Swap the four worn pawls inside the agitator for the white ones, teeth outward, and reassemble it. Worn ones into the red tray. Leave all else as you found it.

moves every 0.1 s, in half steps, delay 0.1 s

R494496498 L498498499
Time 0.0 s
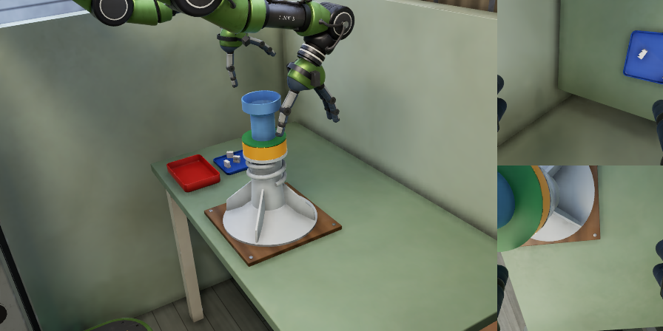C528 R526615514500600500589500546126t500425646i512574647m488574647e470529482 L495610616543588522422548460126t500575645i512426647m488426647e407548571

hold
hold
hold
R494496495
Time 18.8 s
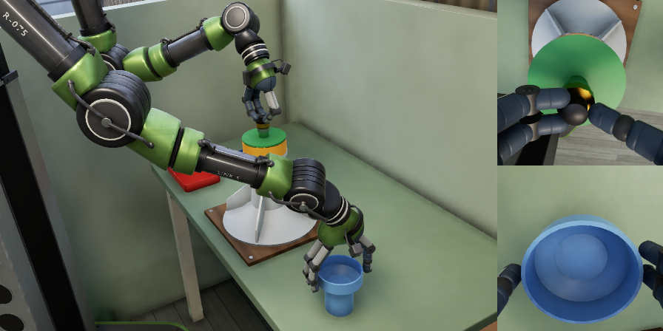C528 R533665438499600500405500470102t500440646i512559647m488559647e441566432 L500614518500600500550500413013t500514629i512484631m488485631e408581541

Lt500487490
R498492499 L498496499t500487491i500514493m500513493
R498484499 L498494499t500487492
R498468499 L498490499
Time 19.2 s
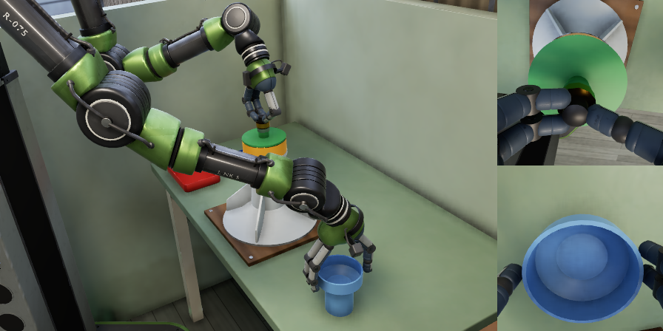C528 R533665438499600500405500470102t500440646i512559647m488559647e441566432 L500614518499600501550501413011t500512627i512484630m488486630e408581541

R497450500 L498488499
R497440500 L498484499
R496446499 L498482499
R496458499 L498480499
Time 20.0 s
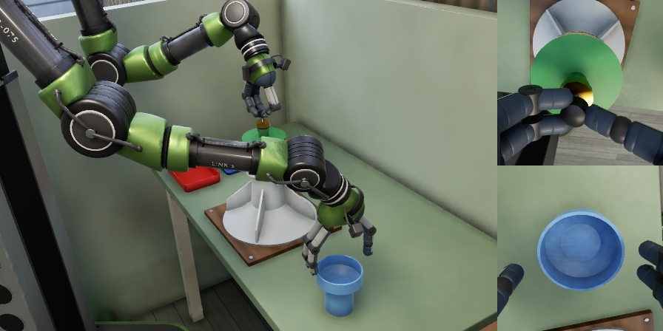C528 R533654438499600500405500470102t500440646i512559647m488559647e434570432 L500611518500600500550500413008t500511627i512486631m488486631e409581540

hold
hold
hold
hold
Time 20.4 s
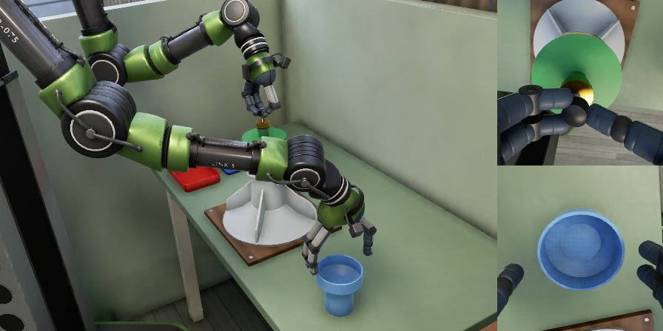C528 R533654438499600500405500470102t500440646i512559647m488559647e434570432 L500611518500600500550500413009t500512628i512486631m488486631e409581540

hold
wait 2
R500498503
hold
hold
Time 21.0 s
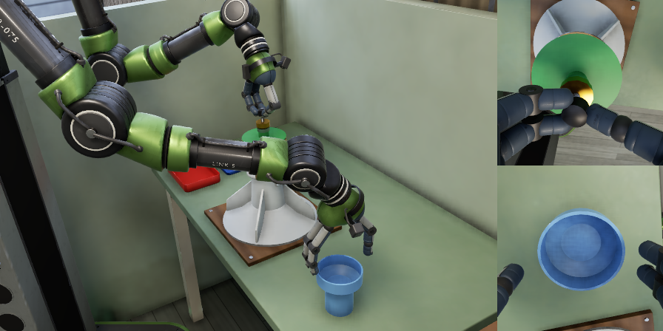C528 R533654438499600500405500470102t500440646i512559647m488559647e434570432 L500611518500600500550500413009t500512628i512486630m488486630e409581540

hold
hold
R496494505498492499500t500491500i500509500m500509500 L499494512t500495498i500508495m500508495
R493486515498480499500t500485500i500515500m500515500 L500488526500498500500t500497499i500506496m500506496
R486470537500464500500 L503492558500490500500t500498500i500505497
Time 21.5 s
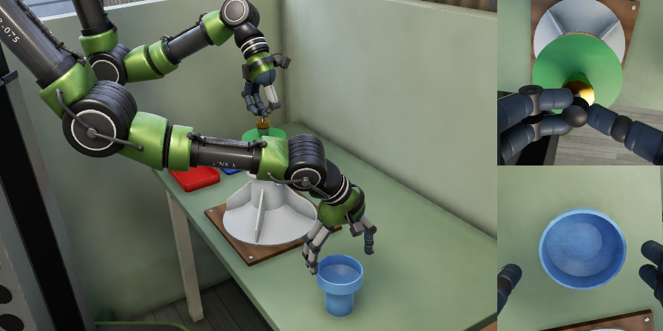C528 R533654438500600500405500469112t500435646i512564647m488564647e434570432 L500610518500600500550500413009t500513628i512486630m488486630e409581540

R479450562501450498500 L505502588502482501500t500498500m500505497
R471430589500436500500 L506532609503472502500t500498500i500504498m500504498
R465414610500426500500 L505564613503466502500i500503498m500503498
R461404624500420500500 L504594605503462502500
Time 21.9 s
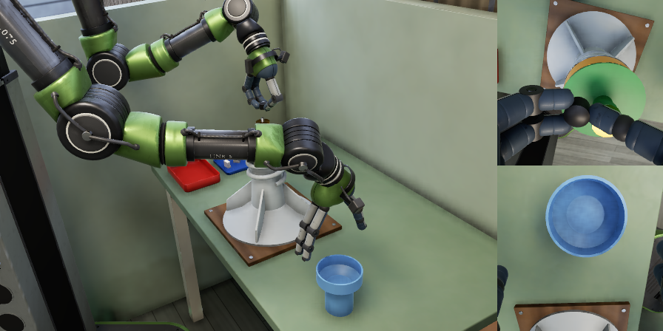C528 R530646448500600500417500444126t500425645i512574647m488574647e431572433 L501612531499600501558501419011t500514630i512486630m488487630e409581542

R458402630502420501500 L504614595505460504500
R458400630502420501500 L503626584506462502500t500497498
R460400631502422501500 L503632577506464502500t500496498
R459402633502420501500 L503638571504466501500
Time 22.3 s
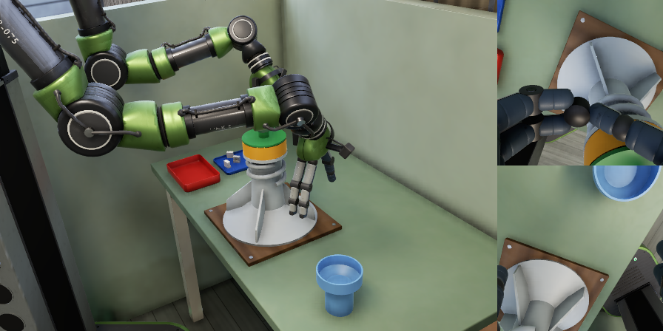C528 R524631468500600499448500415126t500425645i512574647m488574647e429573438 L502629546496600502574504433011t500514630i512486630m488486630e406581543

R457404635502420501500 L502638568503468502500
R456406636502418501500 L502638568503470502500
R457410635500416500500 L502636568503472502500
R458422627500416500500 L503636571503474500500
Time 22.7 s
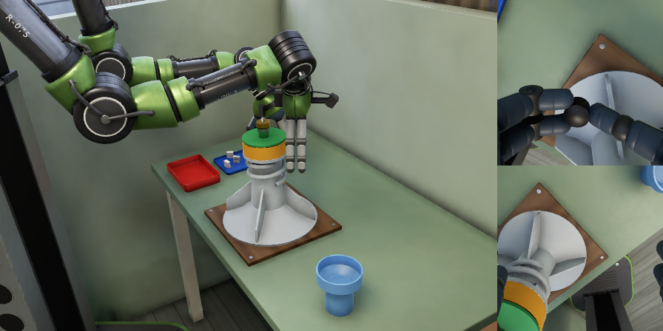C528 R518617489501600500489500401126t500425645i512574647m488574647e432570444 L503651557494600502584506446011t500514630i512486630m488486630e408581544

R464440614502420501500 L503632574503478500500
R472474585502436501500 L502626575503480500500
R481506554502452501500 L501614572503484500500
R490530525502472501500 L501594560
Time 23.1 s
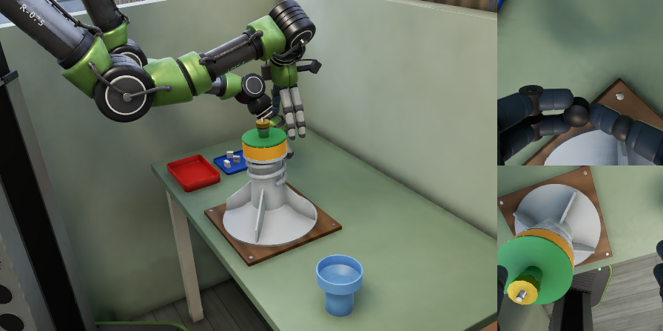C528 R512608506501600500529500404126t500425645i512574647m488574647e438565453 L504672569493600502590507457011t500514630i512486630m488486630e416579548

R494538508 L499570543502492501500
R497528500 L499552524
R497516498500498500500 L497538510
L496524502501500498500t500498499i500502500m500502499
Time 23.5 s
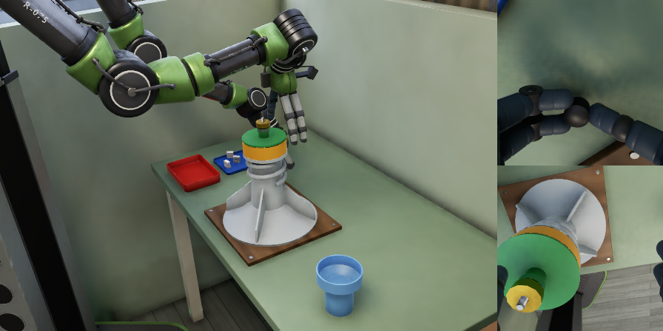C528 R512614508500600500538500407126t500425645i512574647m488574647e440564455 L504684576492600502592508461011t500514630i512486630m488486630e427576554

hold
hold
Li500502499
L498498499
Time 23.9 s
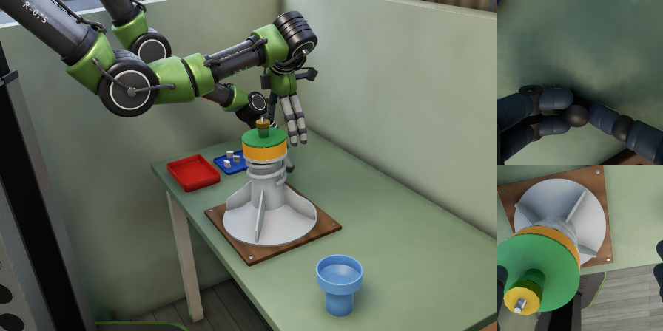C528 R512614508500600500538500408126t500425645i512574647m488574647e440563455 L504687576493600503592508461011t500514629i512486631m488486630e430575555

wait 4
R497498498
hold
hold
R497498498 L498500499
L498502499
hold
